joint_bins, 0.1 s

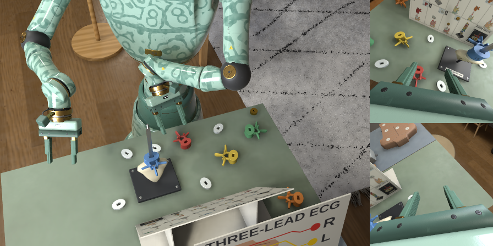R joints 43 28 -45 96 47 -84 -119, 595 -170 217, 64 9 -77, 15 -99 0, 61. L joints 64 14 -113 111 87 -146 27, 349 111 127, 51 43 -75, 66 -75 1, 70. Torso joints 396. Base. Camera 1144 300 1218, -59 -11 -80, -19 98 0

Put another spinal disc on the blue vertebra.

128 128 128 128 128 128 128 141 129 132 118 134 136 129 150 165 128 128 128 128
